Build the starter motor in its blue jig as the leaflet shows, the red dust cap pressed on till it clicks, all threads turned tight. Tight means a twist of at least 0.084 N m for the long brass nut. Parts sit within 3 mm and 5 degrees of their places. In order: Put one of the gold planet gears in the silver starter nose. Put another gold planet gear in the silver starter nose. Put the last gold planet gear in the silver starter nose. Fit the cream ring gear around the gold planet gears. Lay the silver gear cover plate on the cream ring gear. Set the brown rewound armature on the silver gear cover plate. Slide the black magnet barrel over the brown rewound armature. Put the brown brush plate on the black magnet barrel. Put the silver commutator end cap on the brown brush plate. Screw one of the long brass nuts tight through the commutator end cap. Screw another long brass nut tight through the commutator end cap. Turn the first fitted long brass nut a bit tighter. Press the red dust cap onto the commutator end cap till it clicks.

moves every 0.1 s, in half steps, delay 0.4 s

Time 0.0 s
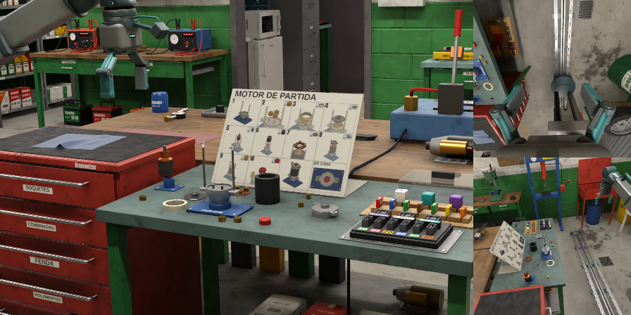C513 R446552625501600500452500412096e424506631

hold
B504500500
B514500500
B529500500
B542500500
B552500501
B557500501
B559500500
B558500500
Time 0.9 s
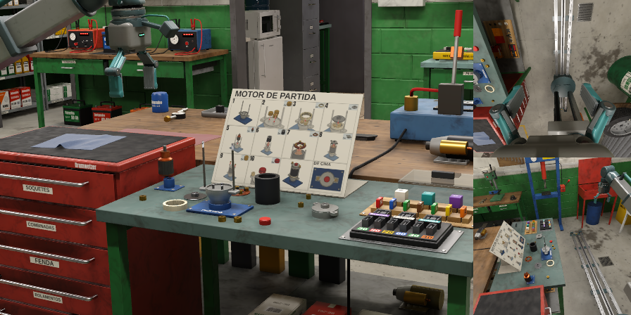C513 R453552622501600500452500412096e429506629

B553500500
B545500501
B533500501
B520500500
hold
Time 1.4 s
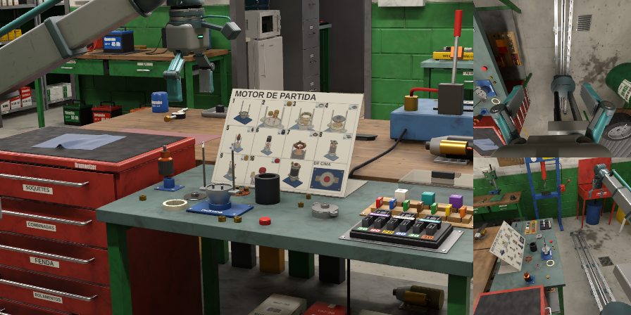C513 R481552606501600500452500412096e456506614

hold
hold
hold
hold
hold
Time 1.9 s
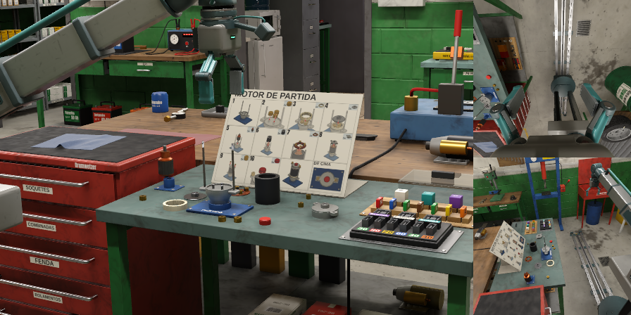C513 R493552600501600500452500412096e470506606

hold
R501514520500502500460
R503530544502504502460
R502550574502506502460
R503562596502506504460
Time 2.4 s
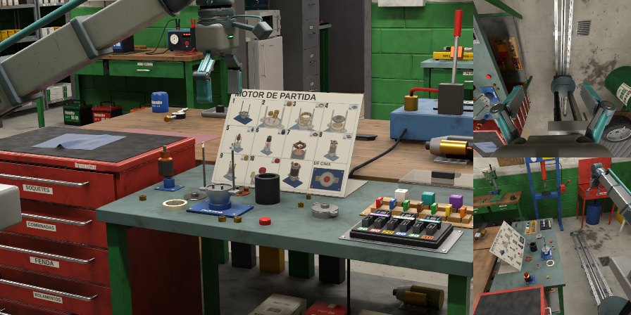C513 R492552601501600500452500412096e470506607

R503572610502508504460
R505574616504508504470
R505578618504510504500
R505578618504510504500
R503578620504510504500
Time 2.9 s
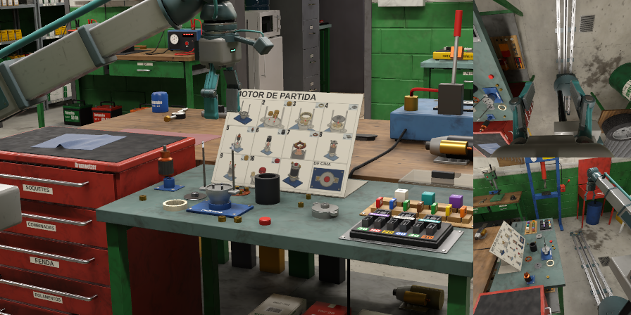C513 R493560613500600501449500414057e470512615

R503576620504508502500
R503578618504508502500
R505578618504508504500
R505578618504510504500
R505576620504510504500
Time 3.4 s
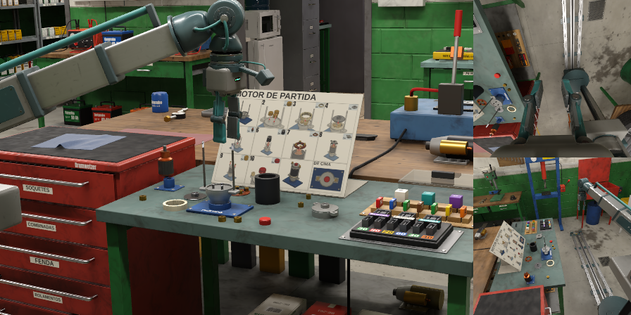C513 R493575635497600503444500417034e472526635

R505576620504510504500
R503578618504508504500
R505578618504508504500
R503578618504508504500
R505576618504510502500
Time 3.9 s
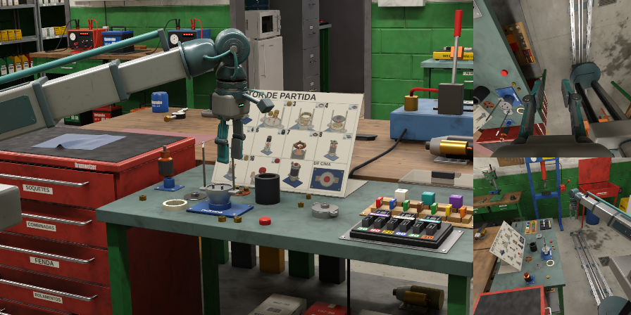C513 R494592662494600505438500422034e473540655

R505578618504510502500
R505578620504510504500
R505578620506508504500
R503578618504508504500
R503576618504508504500
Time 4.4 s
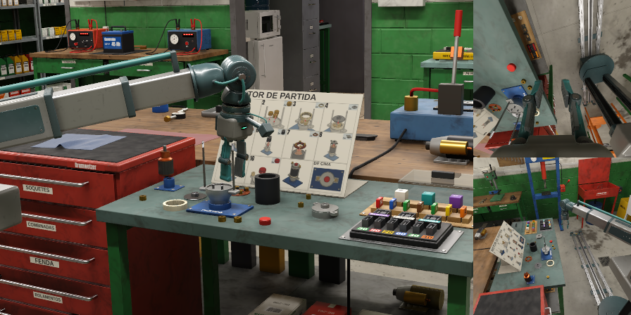C513 R495609686492599508433500426034e476554675

R503574614504510504500
R505572608504508502500
R504562582504506502500
R502552554
R501534526502502500500
